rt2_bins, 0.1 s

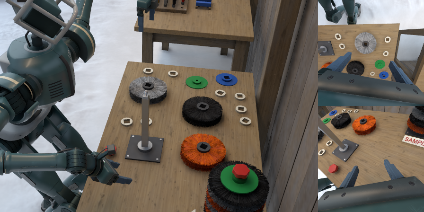R 487 -246 877, 42 61 -67, 82 -57 0, 74. L 300 408 1097, 0 0 -100, 0 100 0, 110. Base. Camera 930 -1121 1932, -27 74 -62, 93 37 3

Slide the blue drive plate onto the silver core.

0 128 128 128 128 128 128 83 128 128 128 128 128 128 0 133 138 129
